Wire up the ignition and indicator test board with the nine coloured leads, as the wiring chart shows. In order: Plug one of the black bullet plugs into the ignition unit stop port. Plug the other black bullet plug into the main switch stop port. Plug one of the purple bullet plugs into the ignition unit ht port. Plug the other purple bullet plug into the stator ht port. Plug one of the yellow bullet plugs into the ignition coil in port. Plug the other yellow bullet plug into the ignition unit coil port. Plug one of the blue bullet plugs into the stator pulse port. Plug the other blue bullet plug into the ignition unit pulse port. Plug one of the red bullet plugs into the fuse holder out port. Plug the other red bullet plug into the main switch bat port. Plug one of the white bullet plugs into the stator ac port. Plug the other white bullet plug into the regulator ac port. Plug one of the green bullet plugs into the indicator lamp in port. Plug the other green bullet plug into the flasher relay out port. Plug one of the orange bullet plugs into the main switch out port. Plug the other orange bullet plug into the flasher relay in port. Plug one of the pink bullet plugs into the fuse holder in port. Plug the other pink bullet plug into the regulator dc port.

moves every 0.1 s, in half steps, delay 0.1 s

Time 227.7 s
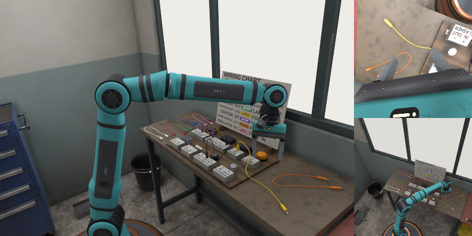C523 R570629453491597478407500535080

R513498455482448505500
R514498456484448503500
R514498456484448502500
R513498455484448501500
R512498457484448499500
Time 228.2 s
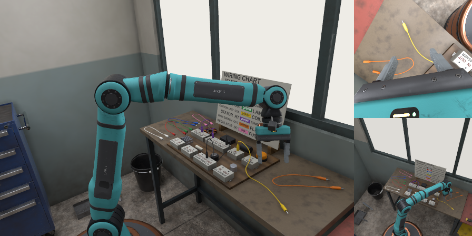C523 R573629445499594466400500503080

R513498458486448498500
R512498458488448497500
R510498465490456497500
hold
hold
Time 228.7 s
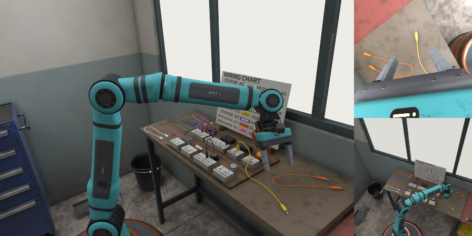C523 R575630438511591460404500472080

R499498496
hold
hold
R496524480494504498460
R495552461487510496460
R495576442483516495460
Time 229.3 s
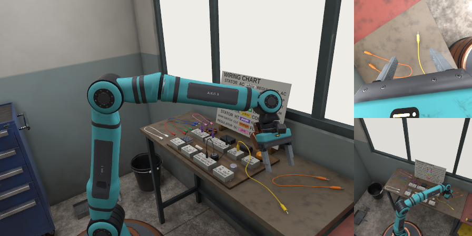C523 R576631437512590459404500471068

R496586434479518494469
R495590434479518494500
R493590436481516495500
R493584447484514497500
R494578460488510498500
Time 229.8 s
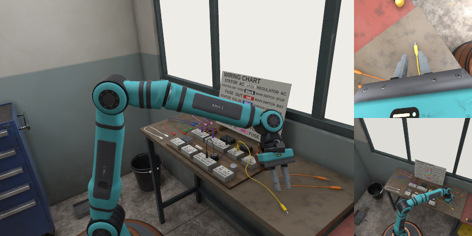C523 R575646426510585448402500481026

R496564477492506499500
R496546487
R497528495
hold
hold
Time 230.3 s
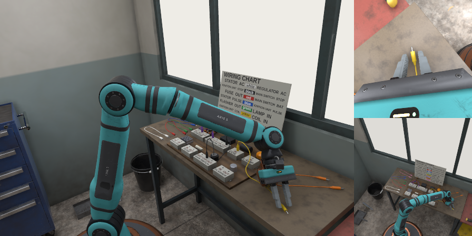C523 R575658421508581443401500485026

R498498500500500500474
hold
hold
hold
hold
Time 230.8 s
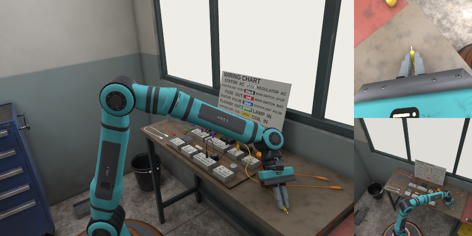C523 R575659421508581443401500485009

R498486500
R498472502
R497454506
R497444510
R497452508
hold
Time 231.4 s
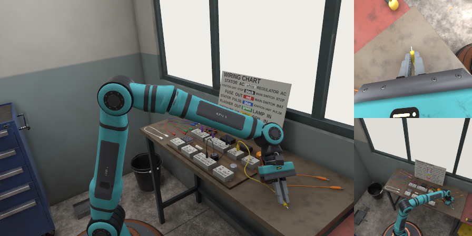C523 R575653422508581443401500485009

hold
R498492500
hold
hold
R491490521504516501500
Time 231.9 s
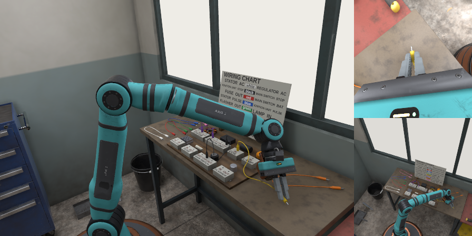C523 R575650423508581443401500485009

R484484542510530500500
R479476564514544500500
R475474572518550500500
R475472575520552499500
R472474577520552497500
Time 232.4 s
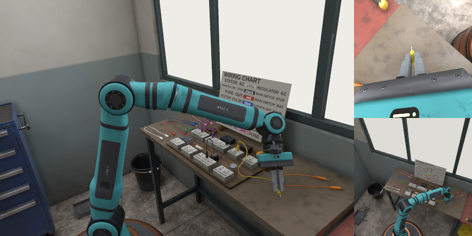C523 R572647431497585448400500506009

R473472579522552496500
R472472579521552495500
R473472580523550493500
R472472581525550492500
R471470581526550488500
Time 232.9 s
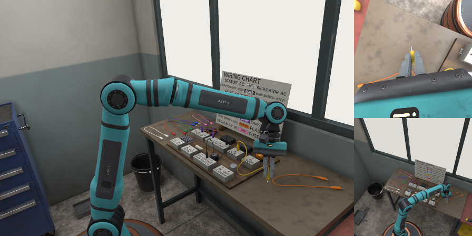C523 R567642448485592464409501541009

R471470581525550487500
R470470581526548484500
R469470583525546483500
R471468584525546480500
R471468585524546478500
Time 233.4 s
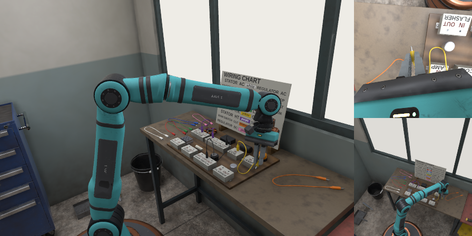C523 R562637463486598484426501567009

R470466586524544476500
R469468585524544473500
R469466584524542470500
R468466587522540469500
R469464586521540466500
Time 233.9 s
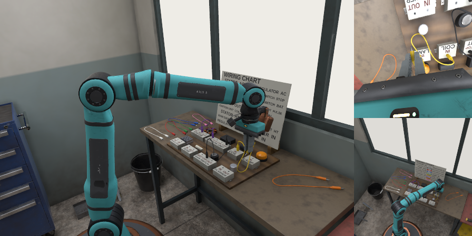C523 R557631479501600500447501585009

R469464587520538463500
R469464586519538462500
R469464587517536460500
R468464586515534459500
R468462586514532456500
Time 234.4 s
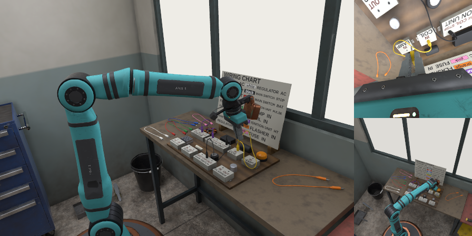C523 R552626494523597507467500595009

R468464586512532456500
R468468587511530453500
R468474587509530453500
R468482586507528450500
R467488586505526450500
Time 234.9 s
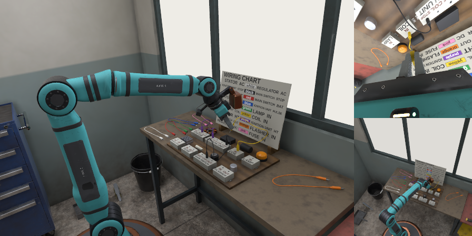C523 R546620511554584505490501599009

R469496585503524450500
R470514584503522450500
R471536581502520450500
R476566566502514460500
R481588549501510472500
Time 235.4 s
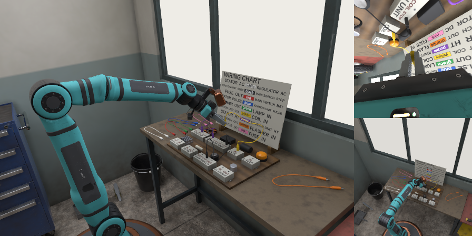C523 R541624526577564496505501600009

R489592527501504484500
R495582512
R496554504
hold
R498510498
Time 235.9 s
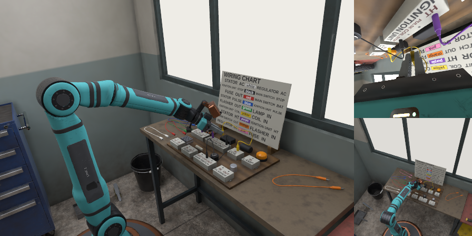C523 R540638530581558494507500600009

hold
hold
R498498498
R498498498
R494508498500500498500
R490520499
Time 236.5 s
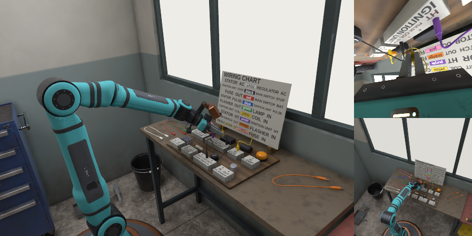C523 R540639530581558494507500600009

R490526501
R492528501500500498500
R496526500
R498524498
R498524498
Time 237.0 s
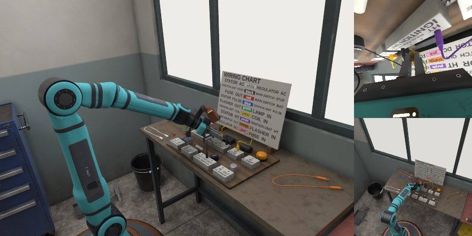C523 R539644530582557494507500600009

R498524498
R498524498
R498524498
R498520498
hold
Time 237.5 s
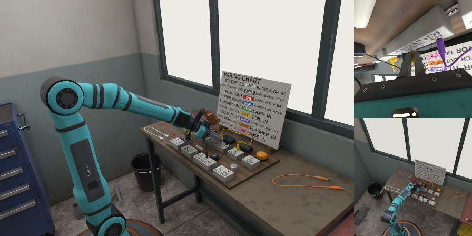C523 R538648530583556494507500600009

R498502498
R498498498
R498496498
hold
hold
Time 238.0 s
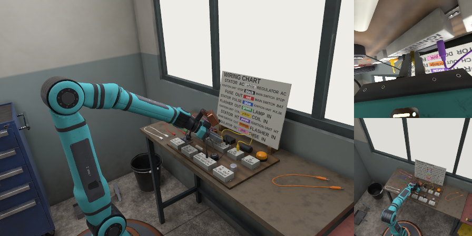C523 R538648530582557494507500600009

hold
hold
hold
R498496498500500500511
hold
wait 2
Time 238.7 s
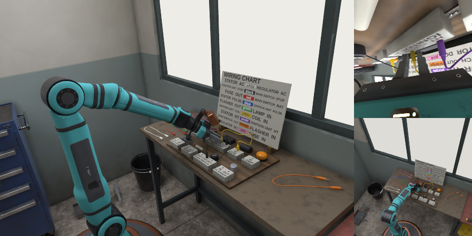C523 R538648530582557495507500600020

R490484501
R472460502
R462426505500498500500
R462392509500494504500
R473386518501486510500
R480408527501474518500
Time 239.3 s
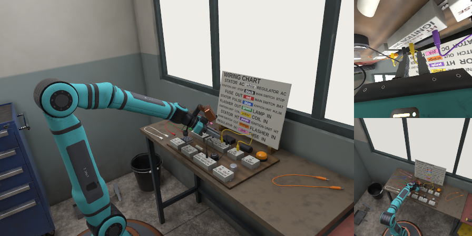C523 R534640531582557495506500600020

R484440539499464522500
R487466546498456524500
R486482552497454526500
R485488551496452528500
R486490551496452528500
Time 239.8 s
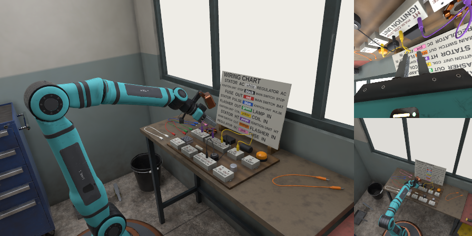C523 R531628537573568510485501599020

R485490550492452527500
R486490552493452527500
R484492552489452526500
R485492552487452525500
R485492550486452524500
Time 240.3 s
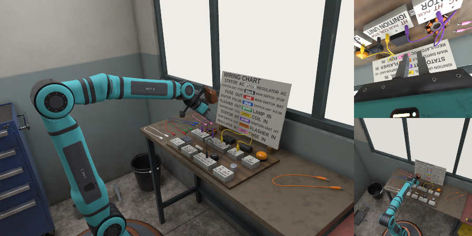C523 R529627548552581527454501589020

R485492551485452523500
R486490551485452524500
R485492551482452521500
R483492551481452520500
R484496551479452519500
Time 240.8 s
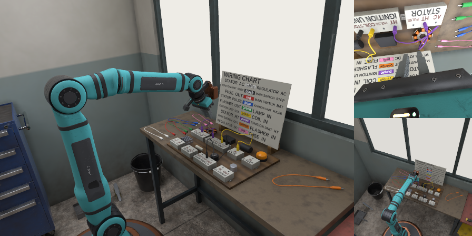C523 R527626556532590530431500573020

R484496550478454518500
R485498551478454518500
R485498551476454515500
R485500550475452513500
R484500550475452512500
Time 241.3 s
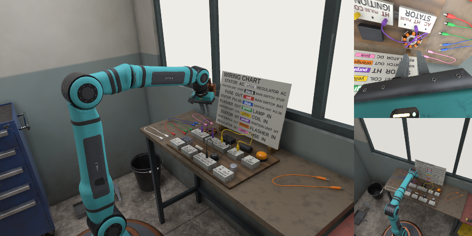C523 R524625567512597522411500546020

R484502550474454510500
R484502552473454509500
R484508552473454507500
R483512552472454505500
R484520550472454504500
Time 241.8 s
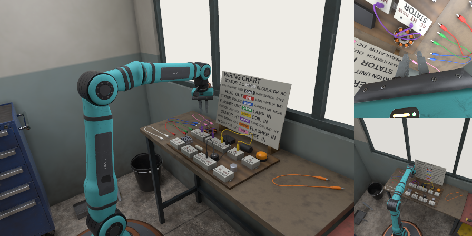C523 R521627577502600507401500517020

R483524551472454502500
R484528549472454500500
R483530550470454499500
R484530549470454497500
R483530551472454495500
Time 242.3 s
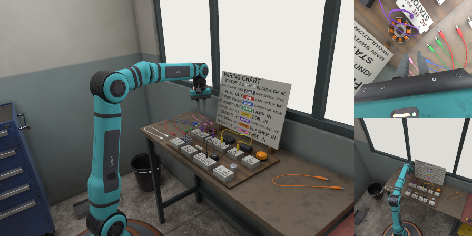C523 R519631585501600491401500490020

R484528552473454494500
R482528551474454490500
R483528551474452488500
R482528551475452487500
R483528549475452487500
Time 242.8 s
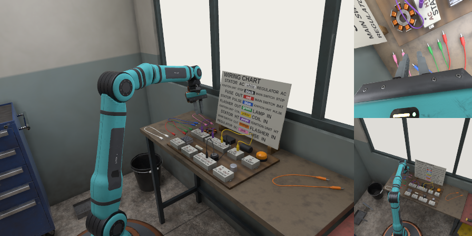C523 R516638596512596473409500458020

R484528550476454486500
R484528551477454484500
R484528549479454481500
R483526550480454480500
R483526548481454479500
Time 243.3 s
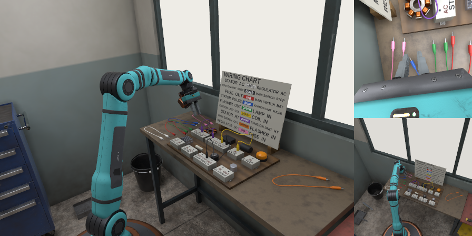C523 R514643605529590466424500435020

R487520540484462482500
R490514528
R495504512
hold
hold
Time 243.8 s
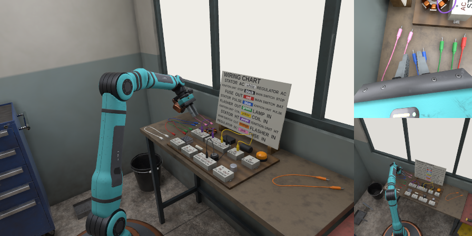C523 R511647612545582466440500420020

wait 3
R500498497
hold
hold
R500522497
R500544497499500498500
R499558498
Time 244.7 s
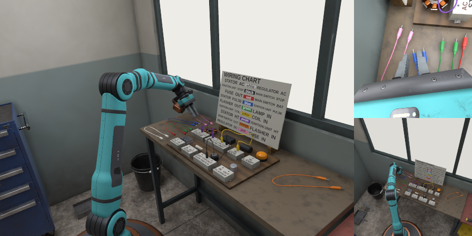C523 R512649612546582466440500420020

R499558498
R499544498
R499532498
R499520498
hold
